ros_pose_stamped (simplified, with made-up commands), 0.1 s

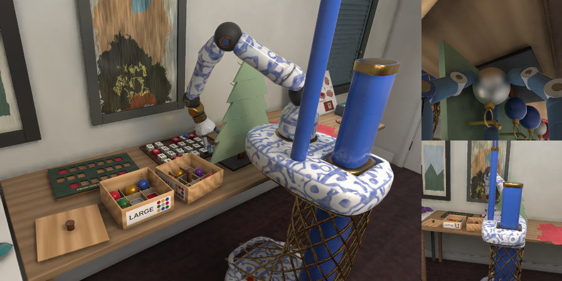R 368 142 94, -28 -35 -89, 54 -82 16, 44, tips 0 -30 147, 26 15 147, -27 15 147. Base. Camera -538 944 707, 69 -59 -43, -63 -78 6
pose: {position: {x: 0.3682, y: 0.1419, z: 0.0935}, orientation: {x: 0.937, y: 0.263, z: -0.186, w: 0.137}}
gripper: {position: 0.0443}
thumb: {thumb_x: 0.0000, thumb_y: -0.0301, thumb_z: 0.1468}
index: {index_x: 0.0259, index_y: 0.0147, index_z: 0.1471}
middle: {middle_x: -0.0266, middle_y: 0.0151, middle_z: 0.1469}
base: {forward: 0.0000, left: 0.0000, turn_left: 0.000}

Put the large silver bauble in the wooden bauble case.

pose: {position: {x: 0.3682, y: 0.1420, z: 0.0936}, orientation: {x: 0.937, y: 0.263, z: -0.186, w: 0.137}}
gripper: {position: 0.0276}
thumb: {thumb_x: 0.0000, thumb_y: -0.0263, thumb_z: 0.1461}
index: {index_x: 0.0203, index_y: 0.0114, index_z: 0.1454}
middle: {middle_x: -0.0210, middle_y: 0.0118, middle_z: 0.1452}
base: {forward: 0.0000, left: 0.0001, turn_left: 0.000}
